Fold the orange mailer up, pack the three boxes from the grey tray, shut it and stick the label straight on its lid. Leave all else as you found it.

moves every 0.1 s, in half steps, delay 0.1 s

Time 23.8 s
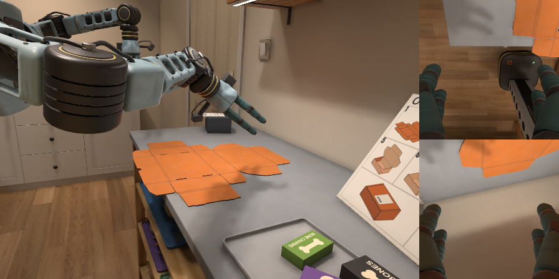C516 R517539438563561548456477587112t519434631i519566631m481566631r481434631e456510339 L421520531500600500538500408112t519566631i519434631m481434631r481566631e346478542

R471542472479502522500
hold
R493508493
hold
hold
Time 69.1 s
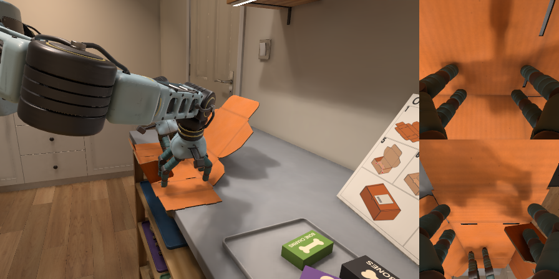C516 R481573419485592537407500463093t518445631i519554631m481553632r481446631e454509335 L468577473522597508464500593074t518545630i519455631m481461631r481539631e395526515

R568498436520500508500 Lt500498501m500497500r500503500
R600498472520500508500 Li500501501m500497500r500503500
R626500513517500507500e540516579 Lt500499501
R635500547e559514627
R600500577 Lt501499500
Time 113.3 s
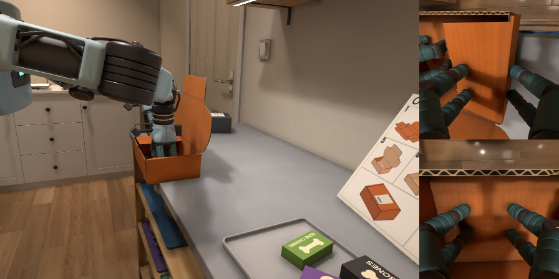C516 R463578448499600504462496592044t519470631i519530631m481530631r481470631e462507372 L454565480520595477465529589046t518531631i519468631m481471631r481530631e377529527

L502524499531496513500t500493499i500510498m500508498r500491498
L500522500528496512500t500493499i500511498m500507499r500491499
Rr500499501 L500520500524498510500t500495500i500508499m500504500r500494500
L500520500524498510500
L499520503522498511500t500497500i500508499m500503500
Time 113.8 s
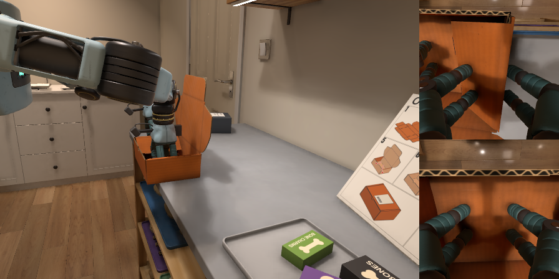C516 R463578448499600504462496592044t519470631i519530631m481530631r481470631e462507372 L454569481513599497462508592035t518525630i519474630m481478629r481525630e384529523

Rt500496501 L499520503524498510500t500496499r500495499
L499518503523496508500i500505499
L499516503523496508500i500502499m500501500
L498516504521498510500t500493499i500506499m500507499r500492499
L498514504521498510500t500493499i500507499m500509498r500491498
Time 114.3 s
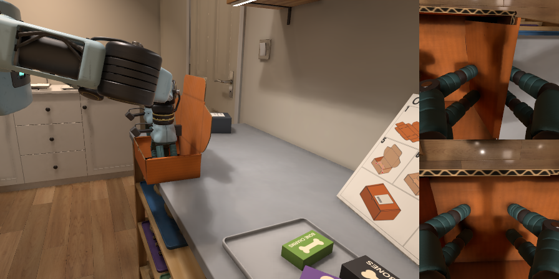C516 R463578448499600504462496592043t519470631i519530631m481530631r481470631e462507372 L454572482507599511460492591027t518522630i519479629m481480629r481522630e388528520

L497508507512498506500t500493499i500508499m500510498r500490498
L497504507499500503500t500492498i500509498m500510497r500489497
L496502508490500500500t500492498i500509497m500512496r500489497
L497500509487502499500t500492498i500511496m500513495r500488496
L497500509486500497500t500492498i500512496m500515494r500488496
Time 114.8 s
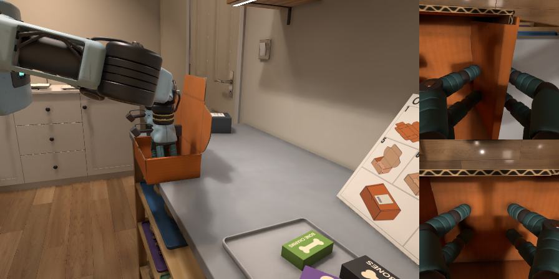C516 R463578448499600504462496592043t519471631i519530631m481530631r481470631e462507372 L453572483504599515460488591018t518517629i519483629m481484629r481516629e390528519

L496500508488500496500t500492497i500514495m500516493r500488495
Lt500492497i500515494m500518492r500487495
Rt500495501r500498501 Lt500491497i500517494m500519492r500486495
Li500518493m500521491r500486495
Lt500490497i500519492m500522490r500485494
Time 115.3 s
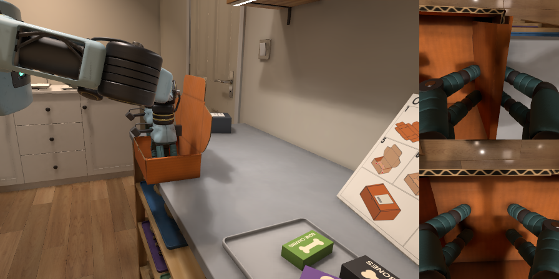C516 R463578448499600504462496593043t519471631i519530631m481530631r481470631e462507371 L453572483507599508460495592016t518515629i519483630m481484629r481515629e387528521

Rt500494501r500497501 Lt500490496i500520491m500523489r500484493
Lt500489496i500521490m500524488r500483493
Lt500488495i500522490m500525487r500482492
Li500520490m500524487r500482491
Lt500486495i500517492m500523488r500479491
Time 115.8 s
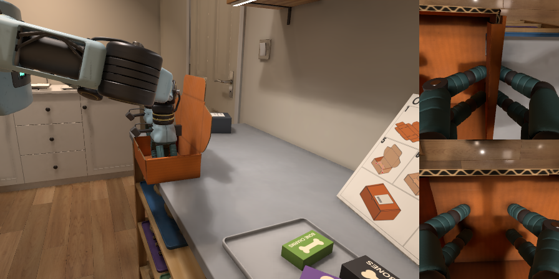C516 R463578449499600504462496593044t519470631i519530631m481530631r481469631e462507371 L453573484506599508460495592004t518512628i519491627m481491627r481511628e387528521

Lt500486494i500517491m500523487r500479490
L500498500497500499500t500485494i500518491m500524486r500478489
L500498500491500497500t500485493i500520489m500526484r500477488
L500498500487502495500t500484492i500521488m500527482r500476486
Rr500499501 L498498501484502494500i500522487m500528482r500475486
L500496500487502495500t500483491i500523486m500529480r500474485
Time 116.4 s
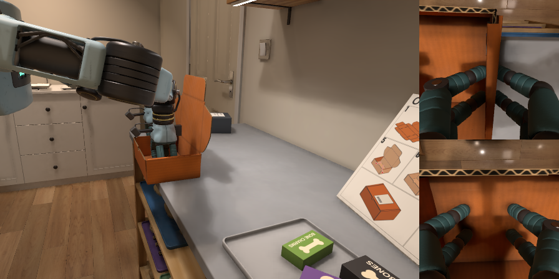C516 R463578449499600504462496593044t519470631i519530631m481530631r481469631e462507372 L453572484508600502461501592003t518511628i519491628m481491628r481510628e384529523

L500496500i500524485m500530479r500473484
Lt500482491i500526484m500531478r500473483
Lt500482490i500527483m500532477r500472482
Lt500481490i500527482m500533476r500471482
Rt499496501 Lt500480489i500528481m500533474r500470480
Li500529481m500534474
hold
hold
Rr500499501
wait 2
Lt500489495i500516492m500520489r500483492
Lt500499500i500499500m500499500r500499500
Lt500502500i500498500m500498500r500502500
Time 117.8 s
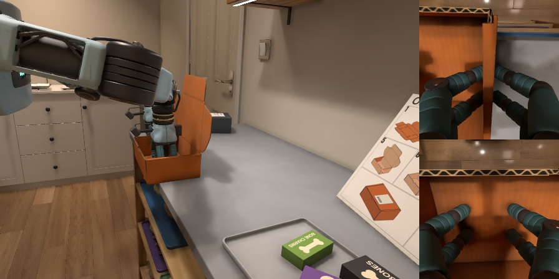C516 R463578448499600504462496593044t518470631i519530631m481530631r481470631e462507371 L453572484510600499462505592003t518511628i519491628m481490628r481510629e383529524

Rt500496501 Lt500504500i500496500m500496500r500504500
L499498498t500504500i500497500m500497500r500504500
hold
Lt500503501i500496501m500497501r500504501
Lt500504501i500494501m500495501r500505501
